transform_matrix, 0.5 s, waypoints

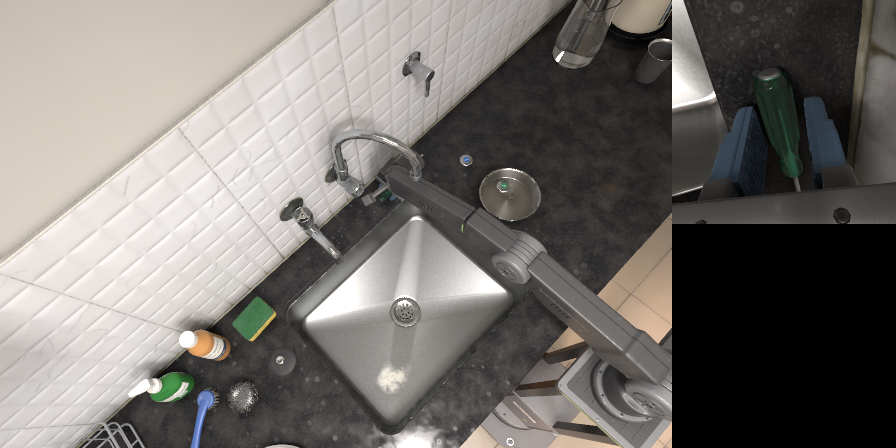R 684 -11 872, 29 8 -95, 95 8 30, 29. Camera 290 356 1914, 37 -17 -91, -67 -73 -14
matrix: -0.097 0.952 0.290 0.684 0.994 0.079 0.075 -0.011 0.049 0.295 -0.954 0.872; gripper: 0.029

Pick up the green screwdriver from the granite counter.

matrix: -0.097 0.954 0.282 0.684 0.994 0.078 0.079 -0.008 0.054 0.288 -0.956 0.866
